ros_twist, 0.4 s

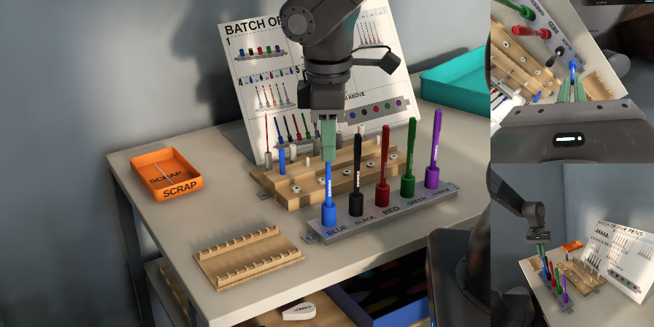R 325 -152 148, 0 0 -100, -6 100 0, 7. Camera 257 629 550, 22 -85 -47, -97 -21 -7

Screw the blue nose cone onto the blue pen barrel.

twist: {linear: {x: -0.002, y: 0.001, z: 0.000}, angular: {x: 0.00, y: 0.00, z: -0.02}}
gripper: {position: 0.020}
